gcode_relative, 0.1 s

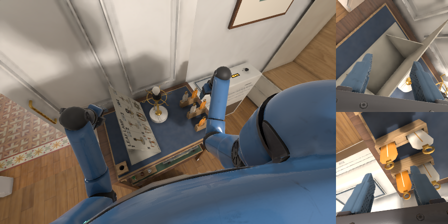R 499 -466 1091, 22 -1 -97, 20 98 3, 60. L 525 132 1200, 53 -9 -84, 55 -71 43, 64. Base. Camera 94 -27 1757, 50 -22 -84, -40 -92 0

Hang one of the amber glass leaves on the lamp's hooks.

T1 G91 G1 X-0.3 Y0.1 Z-3.9 A-0.5 B0.2 C3.5 S60.2
T2 G91 G1 X0.0 Y0.4 Z0.4
